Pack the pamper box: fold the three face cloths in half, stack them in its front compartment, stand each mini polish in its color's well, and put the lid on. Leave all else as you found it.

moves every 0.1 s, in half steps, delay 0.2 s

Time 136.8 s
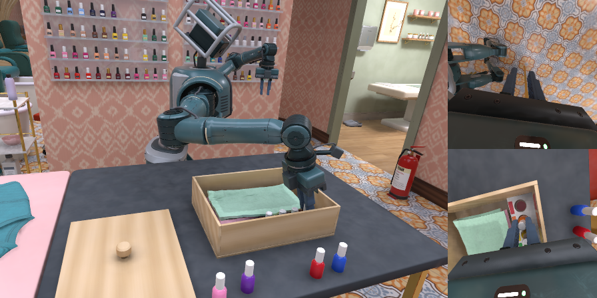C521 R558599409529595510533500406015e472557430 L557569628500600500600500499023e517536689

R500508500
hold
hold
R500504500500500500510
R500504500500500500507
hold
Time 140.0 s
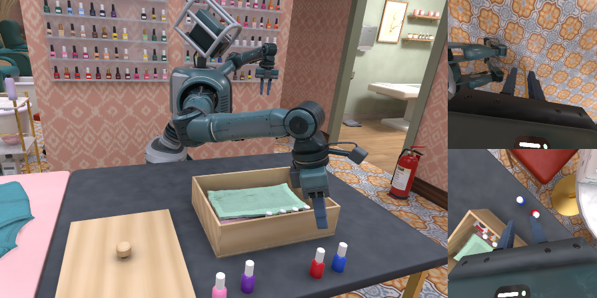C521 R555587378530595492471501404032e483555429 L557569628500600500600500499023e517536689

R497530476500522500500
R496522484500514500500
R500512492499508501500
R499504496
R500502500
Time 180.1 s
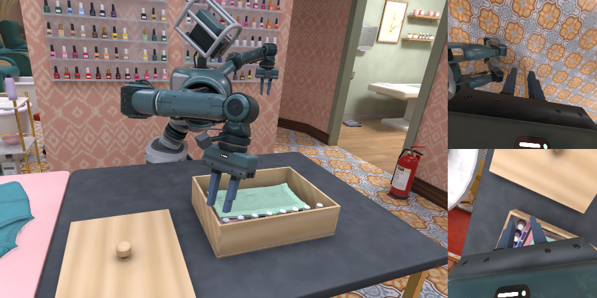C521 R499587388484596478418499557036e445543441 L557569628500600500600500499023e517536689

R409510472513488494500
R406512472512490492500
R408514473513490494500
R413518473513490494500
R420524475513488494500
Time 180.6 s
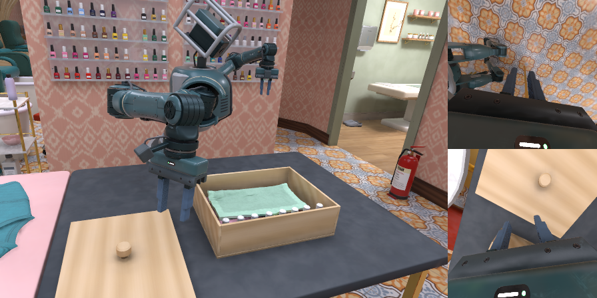C521 R476589381493599488412499548048e435545447 L557569628500600500600500499023e517536689

R434532481509490495500e499520496
R450536486507492496500e502524493
R466530490506494497500
R479520492504496499500
R489510497
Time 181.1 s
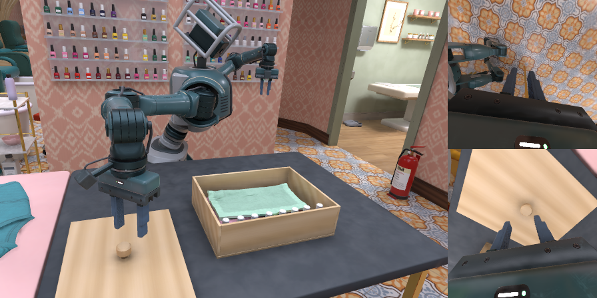C521 R457596375499600498408500540048e434549447 L557569629500600499600500499023e517536689

hold
hold
R500500500
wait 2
R501522499
R501540499
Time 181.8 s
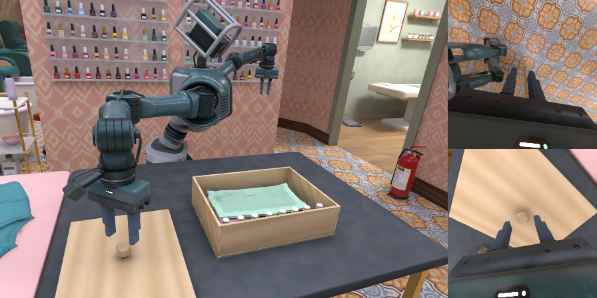C521 R454599375500600500408500538048e434550447 L557569628500600500600500499023e517536689

R503542500
R501530501
R500524500
R499522499
R500514500
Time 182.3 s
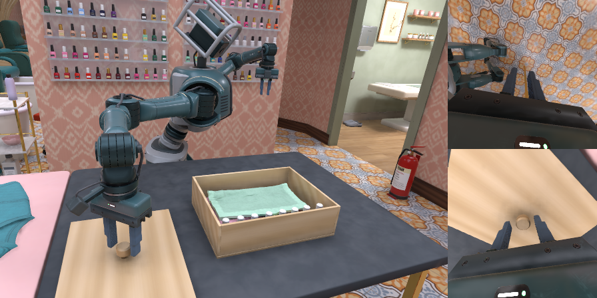C521 R454606374500600500408500538048e434553447 L557569628500600500600500499023e517536689

hold
R500500500
hold
R500500500500500500460
R500500500500500500460
R500500500500500500460
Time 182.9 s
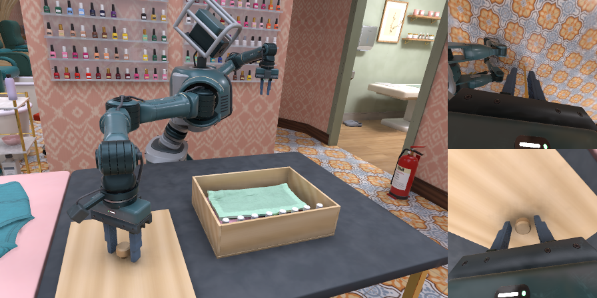C521 R454609374500600500408500539048e434555447 L557569628500600500600500499023e517536689

R500500500500500500462
hold
hold
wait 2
R503482500
R504460502
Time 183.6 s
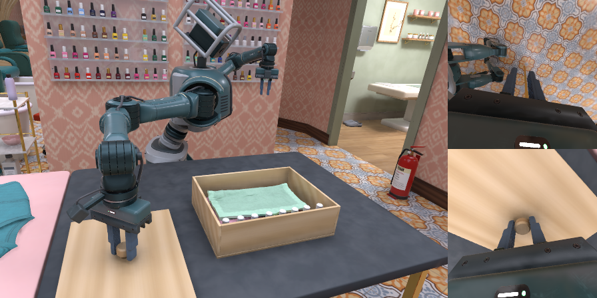C521 R454609374500600500408500539030e434554447 L557569628500600500600500499023e517536689

R510440505e501478501
R517430509e501478501
R528424515500498500500
R537424520500494500500
R545436526500488500500
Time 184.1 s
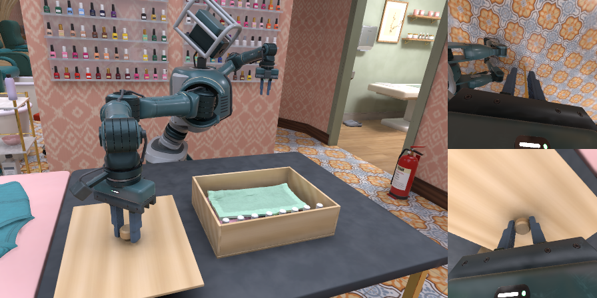C521 R457597376500600500408500538030e434551447 L557569628500600500600500499023e517536689

R552450531500480500500
R558466534500470500500
R559480535501464499500
R559490535501462499500e502508496
R556496535500462500500
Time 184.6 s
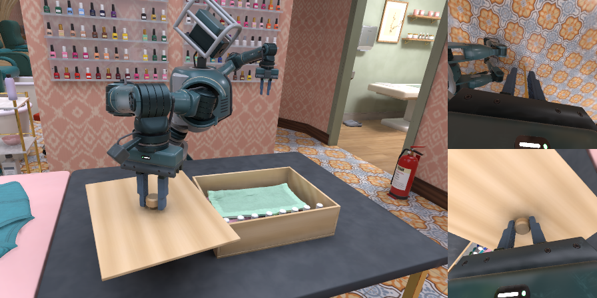C521 R470583383499600500402500521030e434544448 L557569628500600500600500499023e517536689

R558498534500462500500
R559498535501462499500e507482499
R556498535501464499500e509480498
R555498537500464500500e510486496
R556498535500462500500e513498491
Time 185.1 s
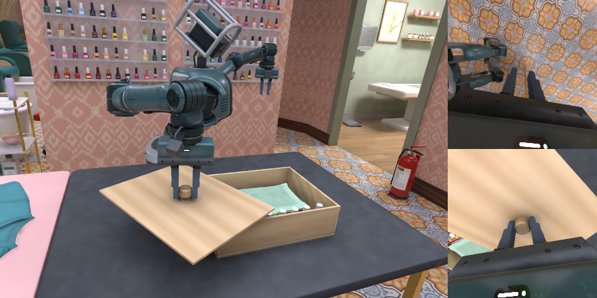C521 R485583392500600500401500487030e435544447 L557569628500600500600500499023e517536689

R558498534500462500500e518502487
R558496534501462499500e516500488
R556498535500462500500e519482491
R556498535500462500500e519484491
R556498535500462500500e525494486
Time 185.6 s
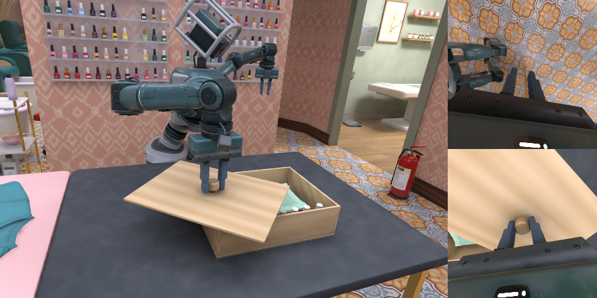C521 R500583402500600500411500454030e439542445 L557569628500600500600500499023e517536689

R558496534501462499500
R558498537500462500500
R556498535500464500500
R556498535500464500500
R554498532501462499500
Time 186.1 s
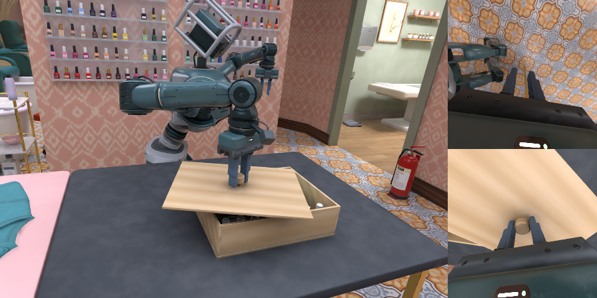C521 R514583411500600500432500426030e446541441 L557569628500600500600500499023e517536689

R550500531500464500500
R541504525500470500500
R532508520500478500500
R519512512501488499500
R508512506
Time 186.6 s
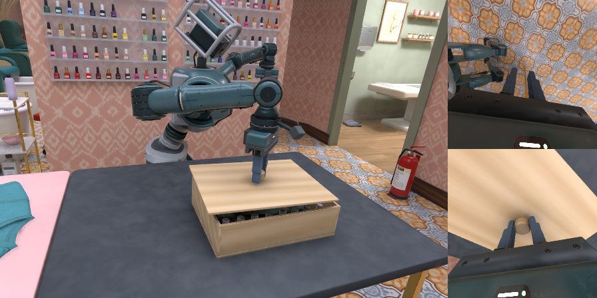C521 R527584418500600500458500409030e455543436 L557569628500600500600500499023e517536689

R504510502
R501504501
R501502501
hold
hold
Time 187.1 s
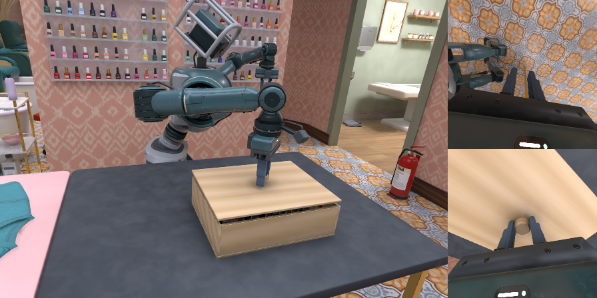C521 R529586420500600501461501408030e457543435 L557569628500600500600500499023e517536689

hold
R500498500497498500500
R501500501
R501502501
R500504500
R500504500
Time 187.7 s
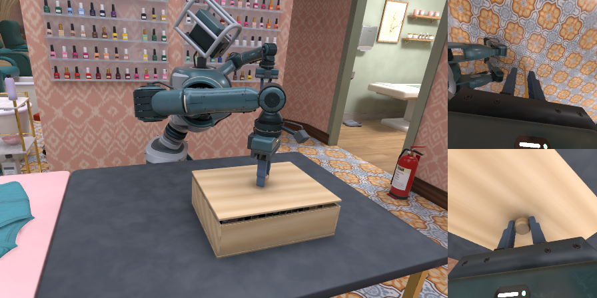C521 R529587420500600499462499408030e456543435 L557569628500600500600500499023e517536689

R499502501
R499502501
R500502500
R500504500
hold
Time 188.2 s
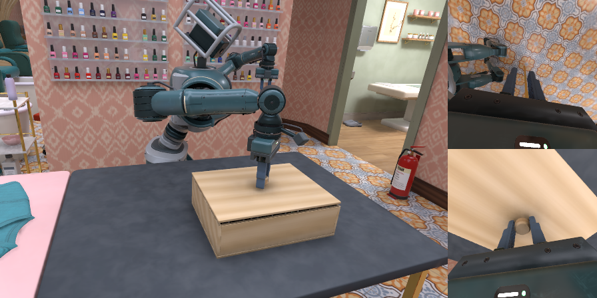C521 R529588420500600499462499408030e456543435 L557569628500600500600500499023e517536689

R500502500e499508499
R500502500
hold
hold
hold
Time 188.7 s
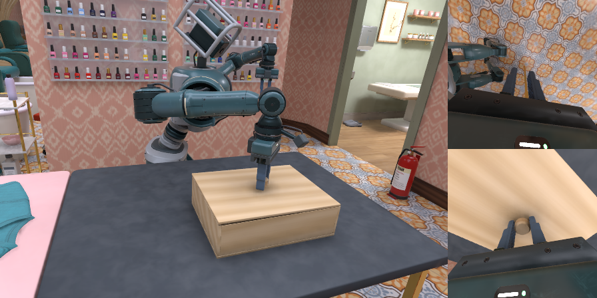C521 R529589420500600499461499408030e456544435 L557569628500600500600500499023e517536689

R500500500
hold
R501500501
hold
R501500501
R500500500
R500502500
R500502500
R500502500
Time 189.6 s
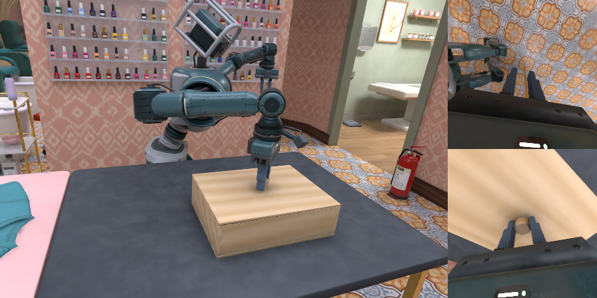C521 R530590420501600500462500408030e456544435 L557569628500600500600500499023e517536689

hold
R500504500
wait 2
R500506500
R500510500
R500514500
R500518500
R500522500
R500526500
hold
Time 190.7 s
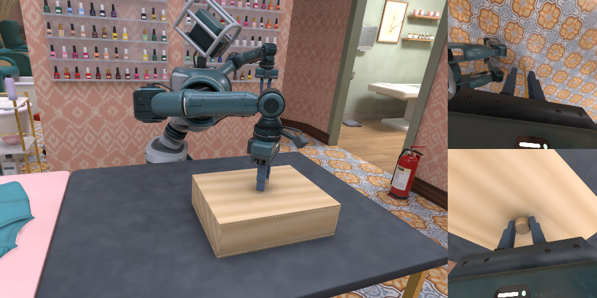C521 R530590420501600499461500408030e456544435 L556569629500600499600500499023e517536689

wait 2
R500518500
R500512500
R500506500
R500500500500498503500
R500498500
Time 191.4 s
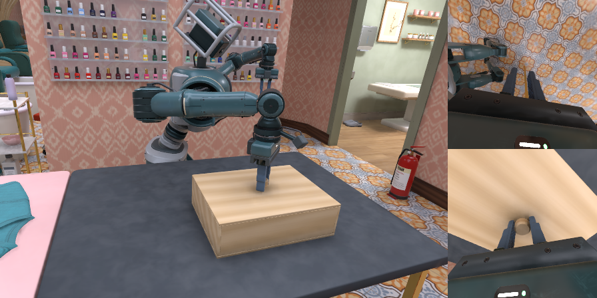C521 R530590420501600499461500408030e456544435 L556569629500600499600500499023e517536689

R500496500
R500494500
R500494500
R500494500
hold
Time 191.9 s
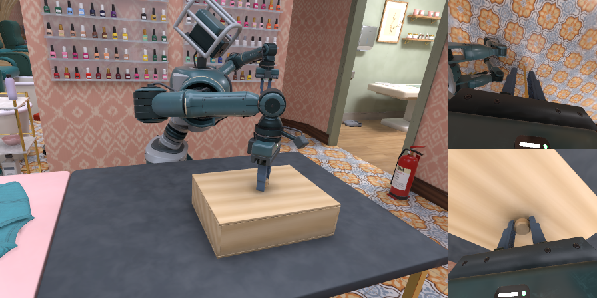C521 R530590420500600499462499408030e456544435 L557569628500600500600500499023e517536689

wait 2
R500500500
hold
R500502500500500500500
R500504500
hold
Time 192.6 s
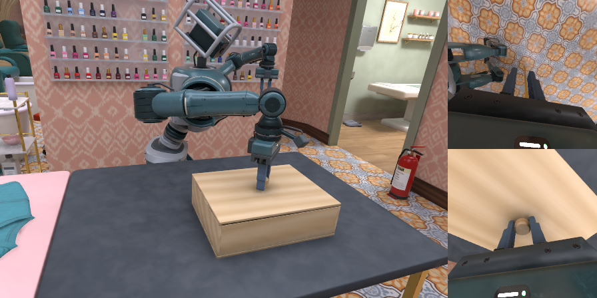C521 R530589420500600499462499408030e456544435 L557569628500600500600500499023e517536689

R499502499
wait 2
R500502500500500500540
R500502500500500500540
R500500500500500500540
R500494500500500500534
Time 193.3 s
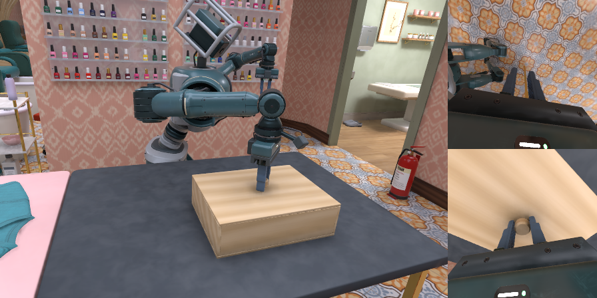C521 R530590420500600499461500408032e456544435 L557569629500600500600500499023e517536689

R499478501
R497458500
R492442497494502500500
R483436494489506499500
R465438491482510498500
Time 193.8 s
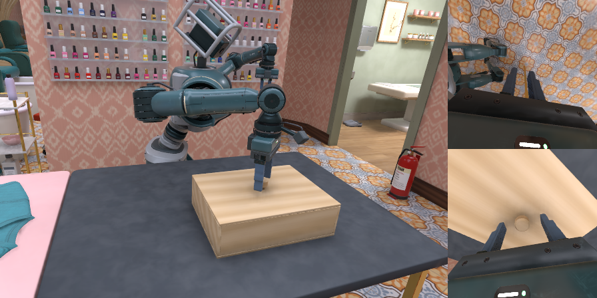C521 R529586420500600499461500408075e456543435 L557569628500600500600500499023e517536689

R448442488478510496500
R427452485476510495500
R414464483478510496500
R403472483479510498500
R400476483479510498500
